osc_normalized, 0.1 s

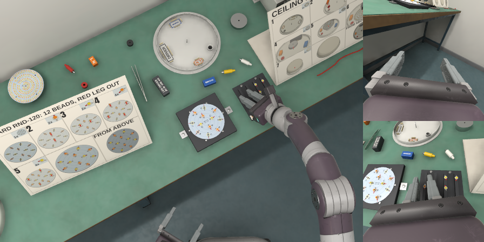R 676 -1 840, 60 51 -62, 65 -76 0, 22. L 289 205 738, 82 -51 -26, -53 -85 2, 94. Base. Camera 238 216 2218, 25 0 -97, -2 -100 0

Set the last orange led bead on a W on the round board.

[0.002, -0.002, -0.001, -0.001, 0.001, 0.009, 0.53, 0.000, 0.000, 0.000, 0.000, 0.000, 0.000, -1.00, 0.000, 0.000, 0.000]
